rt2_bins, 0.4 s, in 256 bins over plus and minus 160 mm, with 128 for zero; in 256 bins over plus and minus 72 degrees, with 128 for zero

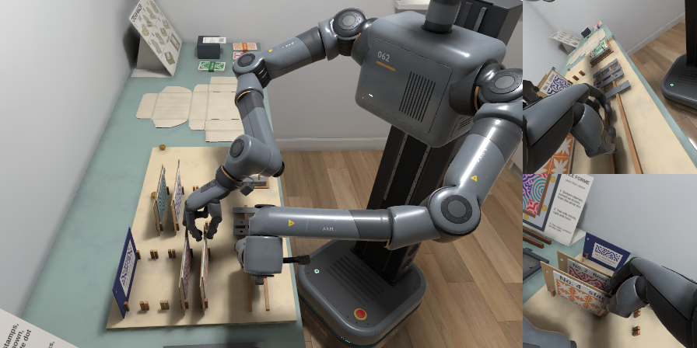R 656 -79 121, 15 23 -96, 83 -56 0, 8, tips 17 35 124, 25 59 125, 6 60 125, -13 40 67. L 581 27 34, 0 -1 -100, 38 92 -1, 13, tips 17 -26 108, 26 -67 109, 6 -43 75, -13 -40 66. Base. Camera 924 459 814, -48 -59 -65, -80 60 3

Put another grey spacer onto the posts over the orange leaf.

0 128 128 125 128 128 128 255 128 130 128 128 125 128 128 125 128 128 128 128 128 128 128 128 128 128 221 128 128 128 128 128 128 128 128 128 128 128 128 128 128 128
